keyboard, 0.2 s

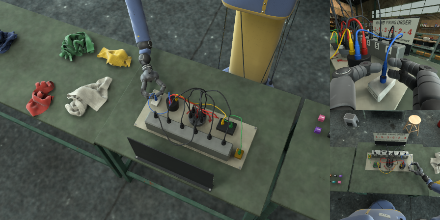R -216 1685 987, 25 12 -96, -97 -4 -26, 13, tips 0 -18 158, 15 16 160, -15 17 160. Base. Camera 2623, -8 88 47, 100 9 0

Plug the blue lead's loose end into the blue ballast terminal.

> d1 r4 s2 x4 thumb 0 1 -1 index 0 -1 0 middle 0 -1 1
